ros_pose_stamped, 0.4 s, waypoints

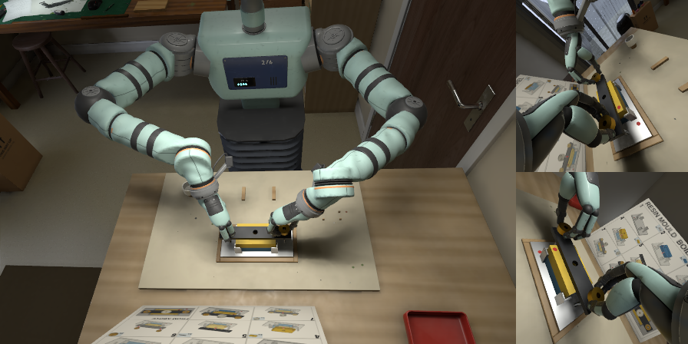R 568 -72 983, -1 0 -100, 91 41 -1, 20, tips 14 23 104, 21 56 105, 6 56 105. L 569 74 982, -1 1 -100, -24 97 1, 20, tips 12 -24 104, 20 -57 105, 5 -57 105. Base. Camera 906 63 1683, -59 -7 -81, -2 100 -7
right_pose: {position: {x: 0.5684, y: -0.0720, z: 0.9828}, orientation: {x: -0.543, y: -0.840, z: 0.003, w: 0.003}}
right_gripper: {position: 0.0198}
right_thumb: {thumb_x: 0.0136, thumb_y: 0.0235, thumb_z: 0.1041}
right_index: {index_x: 0.0206, index_y: 0.0558, index_z: 0.1051}
right_middle: {middle_x: 0.0056, middle_y: 0.0560, middle_z: 0.1051}
left_pose: {position: {x: 0.5687, y: 0.0744, z: 0.9820}, orientation: {x: 0.122, y: -0.992, z: -0.005, w: 0.002}}
left_gripper: {position: 0.0200}
left_thumb: {thumb_x: 0.0118, thumb_y: -0.0243, thumb_z: 0.1040}
left_index: {index_x: 0.0199, index_y: -0.0566, index_z: 0.1050}
left_middle: {middle_x: 0.0048, middle_y: -0.0571, middle_z: 0.1052}
base: {forward: 0.0000, left: 0.0000, turn_left: 0.000}

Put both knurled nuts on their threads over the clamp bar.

right_pose: {position: {x: 0.5687, y: -0.0718, z: 0.9820}, orientation: {x: -0.779, y: -0.627, z: 0.001, w: 0.001}}
right_gripper: {position: 0.0223}
right_thumb: {thumb_x: 0.0136, thumb_y: 0.0216, thumb_z: 0.1044}
right_index: {index_x: 0.0205, index_y: 0.0576, index_z: 0.1052}
right_middle: {middle_x: 0.0048, middle_y: 0.0564, middle_z: 0.1050}
left_pose: {position: {x: 0.5688, y: 0.0726, z: 0.9809}, orientation: {x: -0.197, y: -0.980, z: 0.000, w: 0.002}}
left_gripper: {position: 0.0227}
left_thumb: {thumb_x: 0.0117, thumb_y: -0.0225, thumb_z: 0.1041}
left_index: {index_x: 0.0197, index_y: -0.0584, index_z: 0.1052}
left_middle: {middle_x: 0.0057, middle_y: -0.0589, middle_z: 0.1051}
base: {forward: 0.0000, left: 0.0001, turn_left: 0.000}
